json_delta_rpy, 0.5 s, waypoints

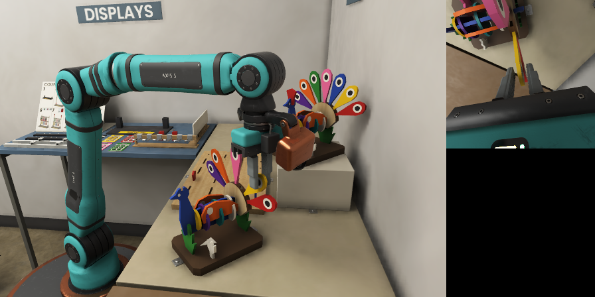R 547 -495 1048, 1 -2 -100, 95 31 0, 22. Camera 332 -1068 1351, 22 91 -35, 97 -24 -4

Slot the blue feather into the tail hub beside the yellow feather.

{"arm": {"position": {"x": 0.1, "y": 3.3, "z": 40.3}, "rotation": {"roll": -0.1, "pitch": -0.1, "yaw": 0.0}}}
